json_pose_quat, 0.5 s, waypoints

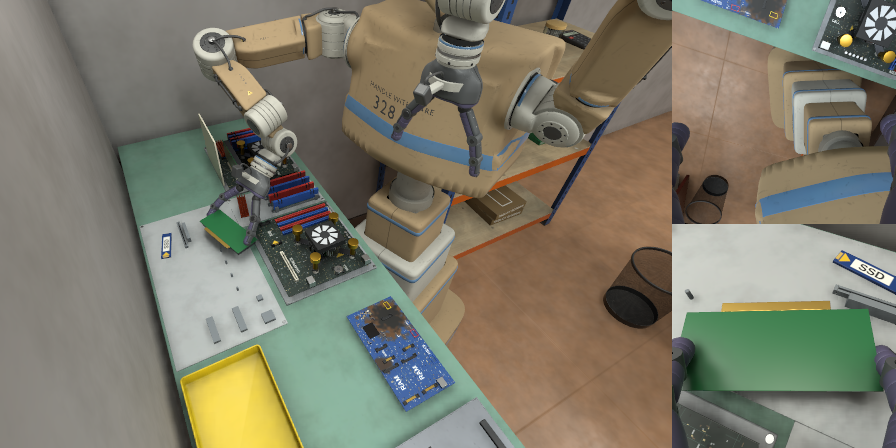R 456 -237 41, 77 1 -64, 1 -100 0, 121, tips 0 -70 148, 0 67 148. L 279 153 352, 0 0 -100, 0 -100 0, 126, tips 0 75 146, 0 -74 147. Base. Camera 804 376 719, -55 -44 -71, -65 76 3
{"right": {"position": [0.456, -0.237, 0.041], "rotation": [0.002, -0.906, -0.003, -0.423], "gripper": 0.121, "thumb": [0.000, -0.070, 0.148], "index": [0.000, 0.067, 0.148]}, "left": {"position": [0.279, 0.153, 0.352], "rotation": [0.001, -1.000, 0.000, 0.001], "gripper": 0.126, "thumb": [0.000, 0.075, 0.146], "index": [0.000, -0.074, 0.147]}, "base": [0.000, 0.000, 0.000]}

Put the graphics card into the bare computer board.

{"right": {"position": [0.456, -0.237, 0.048], "rotation": [0.001, -0.906, -0.003, -0.424], "gripper": 0.106, "thumb": [0.000, -0.045, 0.152], "index": [0.000, 0.031, 0.152]}, "left": {"position": [0.278, 0.153, 0.352]}}
